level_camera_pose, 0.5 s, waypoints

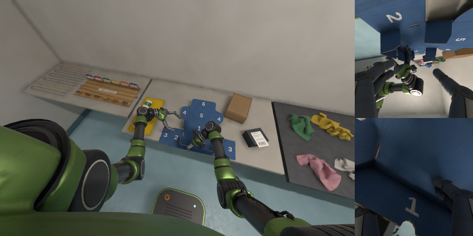R 123 873 349, -11 99 -4, 92 12 38, 76, tips 0 -46 145, 12 44 146, -12 51 146. L -8 748 480, 81 49 -31, 45 -20 87, 80, tips 0 49 145, 12 -48 146, -12 -48 146. Base. Head 15 55. Camera 1698, 0 82 57, 100 0 0
R531718337489599496592512538076t500500500i500500500m500500500 L498687370581549469545480587080t500500500i500500500m500500500 B500500500 E500500

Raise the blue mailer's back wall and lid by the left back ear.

R531720337486599494591515538080t500499500i500506500m500500501 L515705382591534477525497597080 E501500
